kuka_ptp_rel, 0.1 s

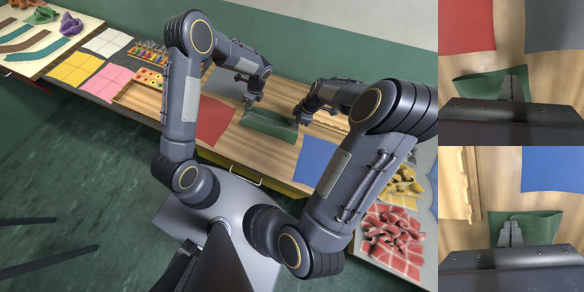R joints -29 53 -25 81 0 53 90, 543 -95 845, 0 0 -100, -98 -22 0, 2. L joints -3 46 9 87 -32 55 114, 527 139 846, -1 0 -100, 99 -10 -1, 2. Torso joints 475. Base. Head 30 66. Camera 25 30 1465, 35 20 -92, 50 -87 0

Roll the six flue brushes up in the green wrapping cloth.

R: PTP_REL {A1 -0.39, A2 0.19, A3 -0.80, A4 -0.16, A5 0.97, A6 0.17, A7 3.04}
R: GRIP(3.1)
L: PTP_REL {A1 -0.20, A2 -0.08, A3 -0.11, A4 0.03, A5 -0.08, A6 -0.06, A7 3.88}
L: GRIP(3.0)
SET_torso({t1 -0.9})
